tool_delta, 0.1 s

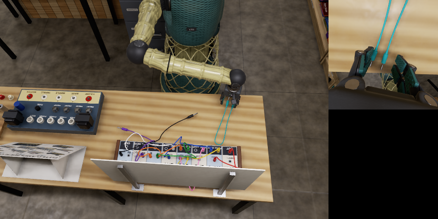R 267 1274 706, 1 100 2, -94 0 34, 60. Base. Camera 2160, -6 88 46, 100 7 0

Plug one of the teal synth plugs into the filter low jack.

R503502502500500500468 B500500500
